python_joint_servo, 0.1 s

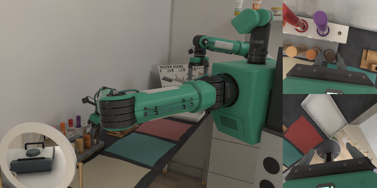R joints 107 37 -86 113 -72 98 -102, 486 -122 266, 0 0 -100, 0 -100 0, 110. L joints 86 96 -95 121 68 -71 59, 454 544 66, 30 17 -94, 49 -87 0, 39. Torso joints 539. Base. Camera -581 1009 567, 79 -55 -26, -56 -83 3
right.servo_j([1.869, 0.651, -1.494, 1.973, -1.249, 1.710, -1.788])
right.gripper.move(0.110)
left.servo_j([1.498, 1.669, -1.664, 2.117, 1.180, -1.233, 1.037])
left.gripper.move(0.039)
torso.move(0.539)
base.move(0.000, 0.000, 0.000)

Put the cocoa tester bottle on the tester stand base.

left.servo_j([1.498, 1.669, -1.664, 2.115, 1.181, -1.232, 1.034])
left.gripper.move(0.044)
